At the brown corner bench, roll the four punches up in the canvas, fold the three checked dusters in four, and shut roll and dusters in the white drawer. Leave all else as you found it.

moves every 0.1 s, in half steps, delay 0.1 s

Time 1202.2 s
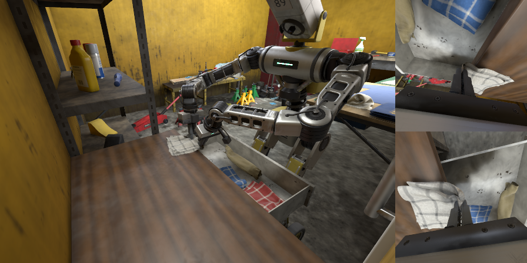C528 R493610444505599487584503554004e508560521 L502609429470586540417497444003e582559373

R500500500
hold
hold
L499500502
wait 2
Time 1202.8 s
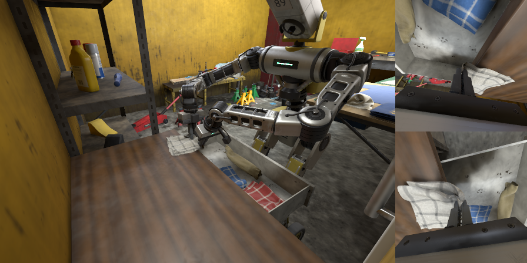C528 R493610444505599487584503554004e508560521 L502609430470586541417497444003e582559373

hold
R507504504 L507504504
R513508510 L513508510
R518514516 L519514514499500502500
R524518519499498502500 L525518520
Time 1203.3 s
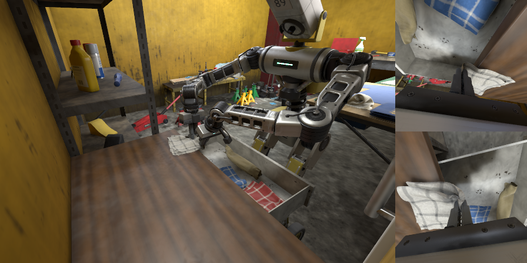C528 R495611445505599487584503554004e509560523 L504610431470586540417497444003e583560372

R530522520 L529522522
R531526522 L530524520
R530530523 L531530522
R532534524499500497500 L532532524
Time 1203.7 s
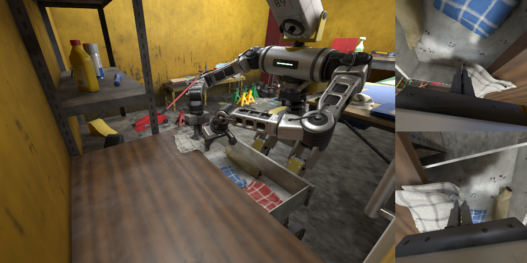C528 R500615449504599486584504554004e510562528 L509614435469586540417496444003e585563372

R533536523 L532536524
R529536522501500498500 L530538520501500498500
R530538520 L530540520
R528542519501500498500 L528542519501502498500
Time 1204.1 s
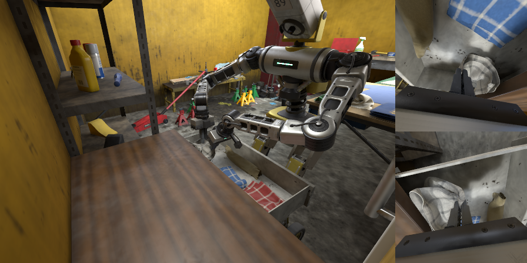C528 R507623454505599486584503554004e513565533 L516622440469586540417496445003e589567373

R525540517 L525538517501502498500
R519536514501500498500 L522536514
R516530512e504502505 L516532512501500498500
R514528511501500498500 L514528508
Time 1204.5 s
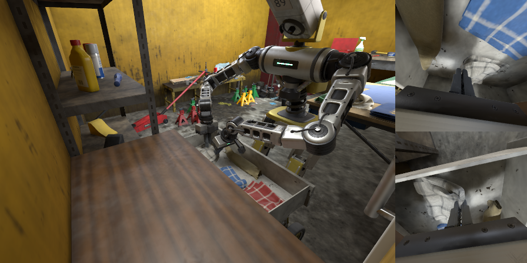C528 R512631458507599487584502555004e516567536 L522631444471586541416498445003e591572374

R511522509501500498500 L512522507501500498500
R510520506 L510520506
R507514504 L507514504
R503510502501500498500 L503510502501500498500
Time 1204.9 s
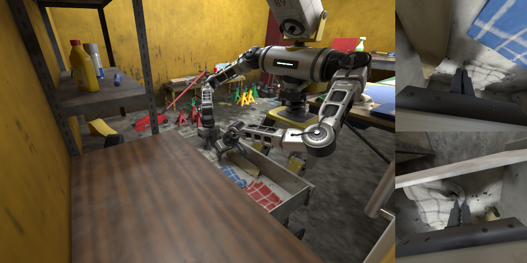C528 R515637460507599488584500554004e517568537 L524636446472586542416499445003e593575376

hold
hold
hold
hold
hold
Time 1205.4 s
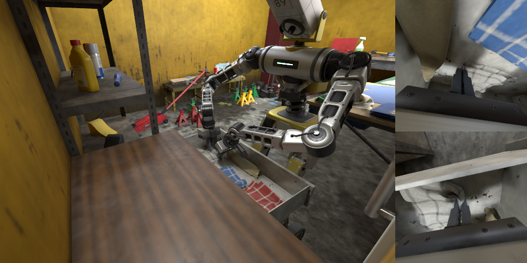C528 R515638460508599488584500554004e517569537 L525637446472586542416500445003e593575376

R501502498 L500502500
R501504498499500502510 L502504501500502500510
R502504501499500502509
R502500501502500501509 L502500501502500501510
R502498501 L502498501
